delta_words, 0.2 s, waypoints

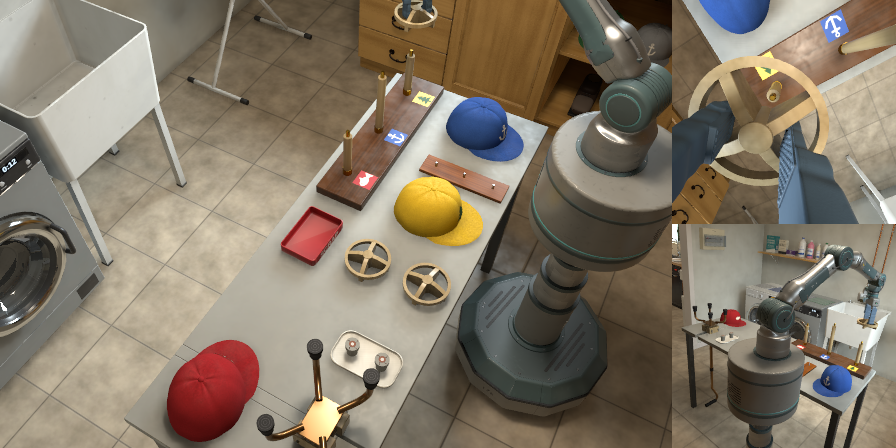R 204 1086 1592, 1 100 -1, -97 0 -26, 45. Base. Camera 1422, 0 80 61, 100 0 0

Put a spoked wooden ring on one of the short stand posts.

R down 11 tipaway 0 close 9 B500500500
